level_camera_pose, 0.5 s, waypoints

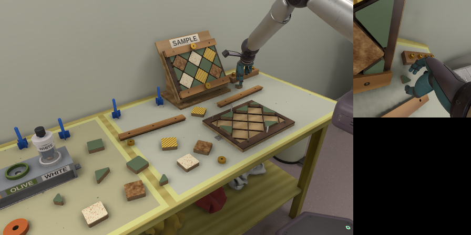R 296 566 1225, 0 100 0, 10 0 99, 42, tips 14 19 124, 24 75 125, 7 75 125, -10 40 66, -21 39 59. Base. Camera 610, -2 53 84, 100 4 0
R574642556500600500510500599042t500500500i500500500m500500500r500500500l500500500 B500500500

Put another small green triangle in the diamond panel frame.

R574643556500600501510499599041m500499500l500499499
